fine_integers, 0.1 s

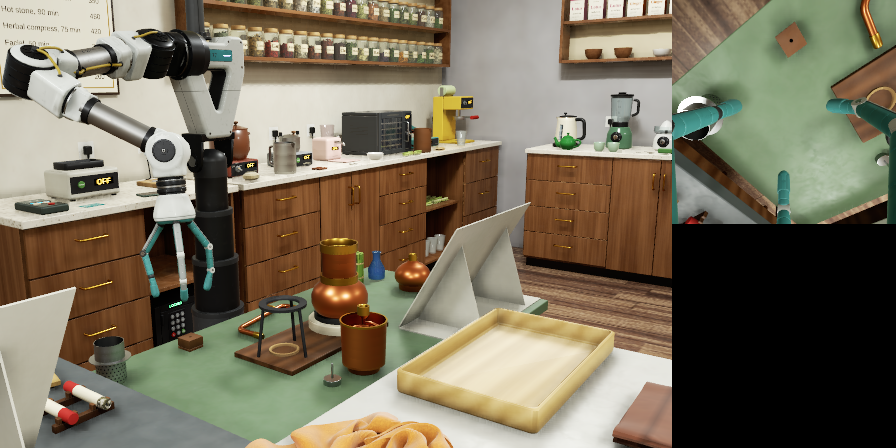R 450 -491 884, 13 -5 -99, 90 43 10, 108, tips 0 -60 199, 53 30 199, -52 30 199. Base. Camera 1516 -1332 1292, -60 77 -20, 79 61 -1
44964,-49131,88418,16090,25308,387,10780,0,-6003,19933,5261,2998,19907,-5239,2989,19932,0,0,0

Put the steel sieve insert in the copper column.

42328,-55481,85956,17590,24497,119,10768,0,-6026,19914,5293,2996,19935,-5213,2963,19933,0,5,0
